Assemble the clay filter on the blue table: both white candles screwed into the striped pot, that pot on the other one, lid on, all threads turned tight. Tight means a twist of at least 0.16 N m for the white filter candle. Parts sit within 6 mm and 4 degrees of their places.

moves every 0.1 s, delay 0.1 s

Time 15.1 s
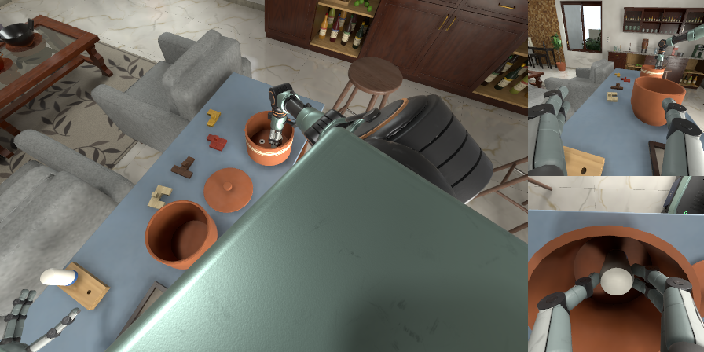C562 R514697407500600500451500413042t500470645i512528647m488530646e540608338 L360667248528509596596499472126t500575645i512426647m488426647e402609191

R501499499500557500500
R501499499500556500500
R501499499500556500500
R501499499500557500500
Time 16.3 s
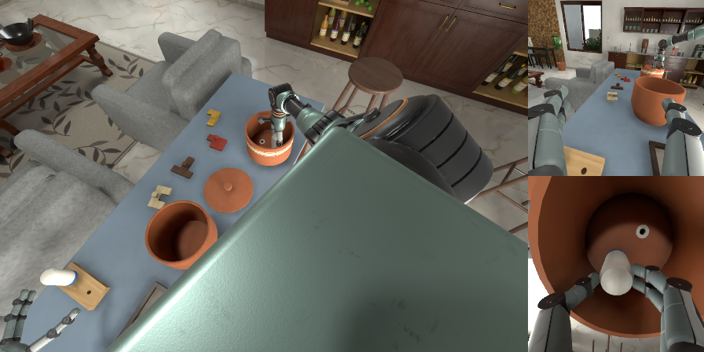C562 R514697406500600500496500600042t500470645i512528646m488530646e540608337 L360667247528509596596498472126t500575645i512426647m488426647e402609190

R501499499500556500500
R501499499500557500500
R501499499500558500500
R501499499500557500500
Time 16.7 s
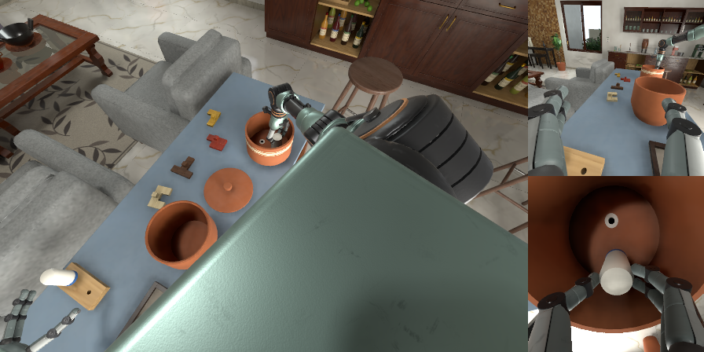C562 R514697407500600500574500568042t500470645i512528646m488530646e540608337 L360667247528509596596498472126t500575645i512426647m488426647e402609190

R501499499500556500500
R501499499500557500500
R501499499500557500500
R501499499500557500500
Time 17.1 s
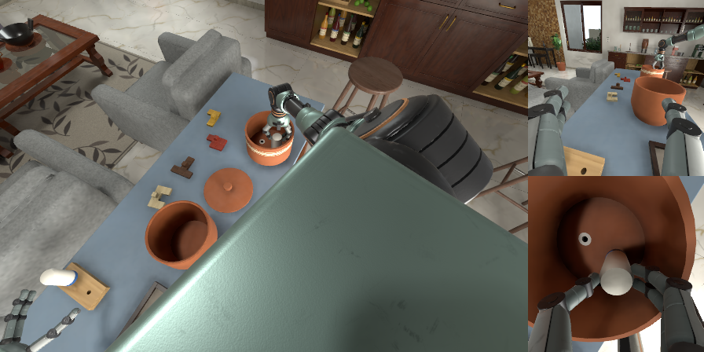C562 R514697407500600500599500489042t500470645i512528646m488530646e539608338 L360667247528509596596499472126t500575645i512426647m488426647e402609190

R501499499500558500500
R501499499500553500500
R501499499500532500500
R500499499500513500500
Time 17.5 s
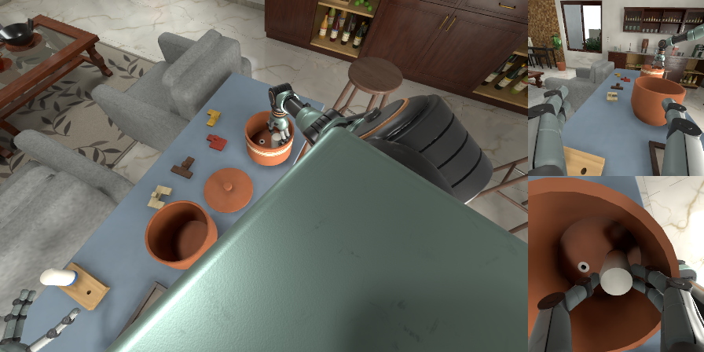C562 R514697407500600500562500421042t500470645i512528646m488530646e539607338 L360667247528509596596499472126t500575645i512426647m488426647e402609190

hold
hold
Rt500510498i500492498m500492499
R500498499500497500500t500503499i500497499m500497499
R500496498500484500500t500499500i500501500m500501500
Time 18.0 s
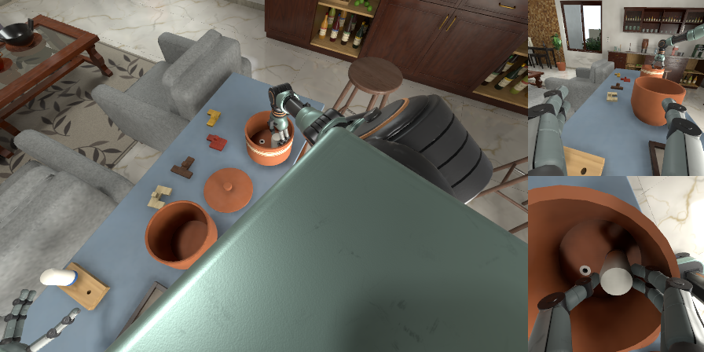C562 R514697407500600500558500418042t500470645i512528646m488530646e539607338 L360667247528509596596499472126t500575645i512426647m488426647e402609190

R500495497500469500500t500498500i500502500m500502500
R500496498500457500500t500497500i500503500m500504500
R502498499500448500500t500497500i500503500
R502499499500445500500i500503500m500502500
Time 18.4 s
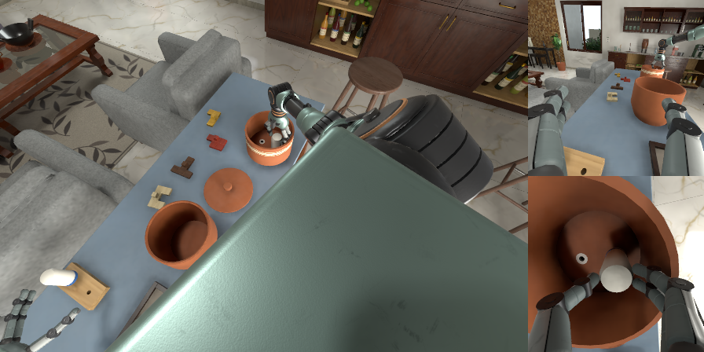C562 R514696407500600500587500450046t500467645i512531647m488532646e540608337 L360667247528509596596499472126t500575645i512426647m488426647e402609190

R501499499500443500500
R501499499500445500500
R501499499500444501500
R501499499500444501500
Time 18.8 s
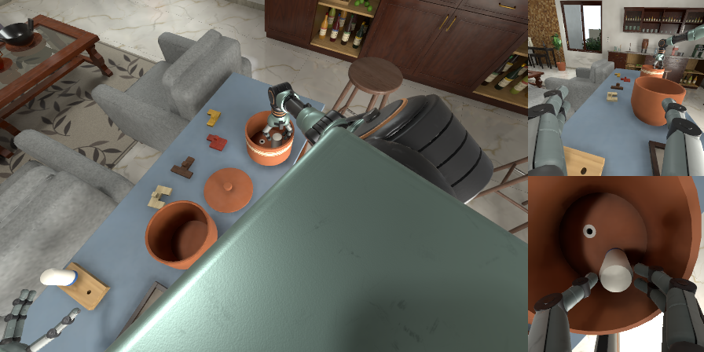C562 R514696407500600500595500532051t500465645i512533646m488534646e540608337 L360667247528509596596498472126t500575645i512426647m488426647e402609190

R501499499500443500500
R501499499500444500500
R500498499500445500500
R501498499500443500500
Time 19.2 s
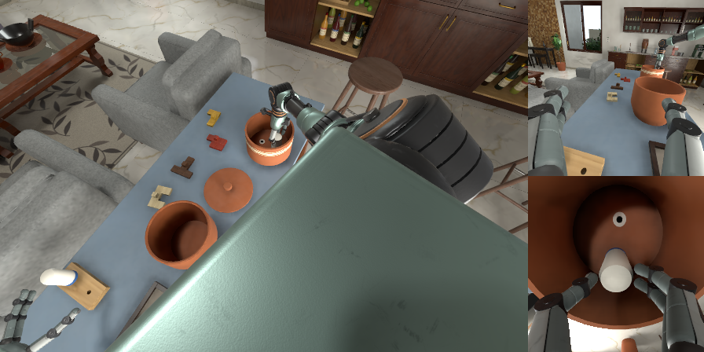C562 R514697407500600500539500592051t500465645i512533646m488534646e540608337 L360667247528509596596499472126t500575645i512426647m488426647e402609190

R501499499500443500500
R501499499500444500500
R500499499500444500500
R501499499500445500500
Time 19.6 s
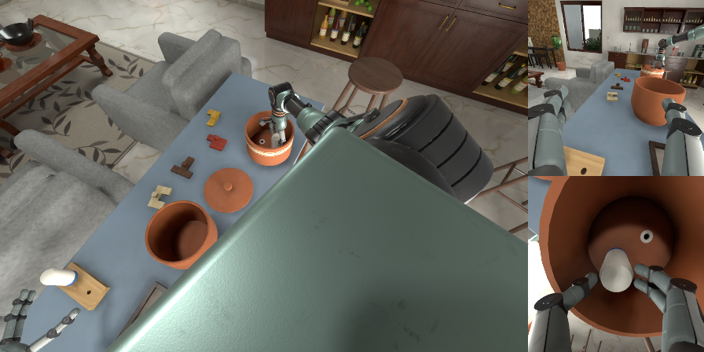C562 R514696407500600500456500590051t500465645i512533646m488534646e540608337 L360667247528509596596499472126t500575645i512426647m488426647e402609190

R501499499500443501500
R501499499500444501500
R501499499500443500500
R500499500501445500500
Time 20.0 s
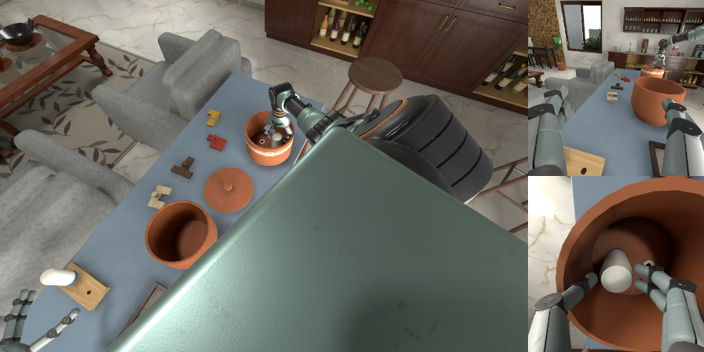C562 R514696406500600500403500525051t500465645i512533646m488534646e540608337 L360667247528509596596499472126t500575645i512426647m488426647e402609190

R500499499500445500500
R501499499500444500500
R501498499500444500500
R501499499500444500500
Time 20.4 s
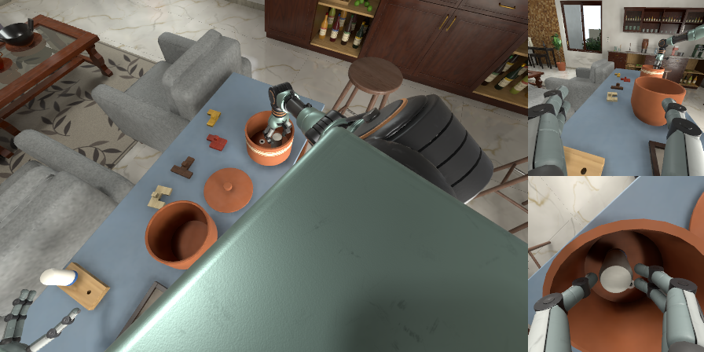C562 R514696407500600500417500444051t500465645i512533646m488534646e540608337 L360667247528509596596499472126t500575645i512426647m488426647e402609190

R501499499500445500500
R500500499500445500500
R501501499500448500500
R500500499501467500500
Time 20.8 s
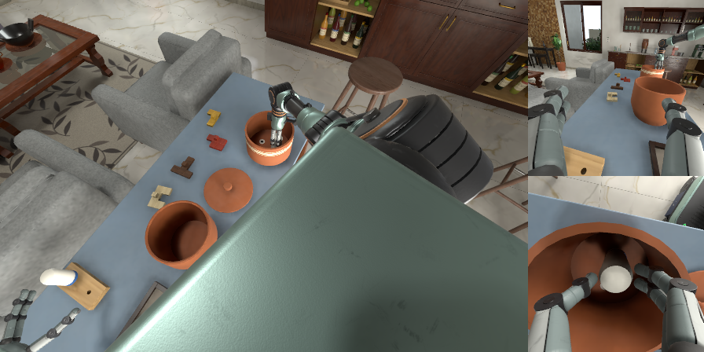C562 R514697407500600500487500401051t500465645i512533646m488534646e540608337 L360667247528509596596499472126t500575645i512426647m488426647e402609190

R500499499501488500500
R501499499
hold
Rt500504500i500496500m500496500
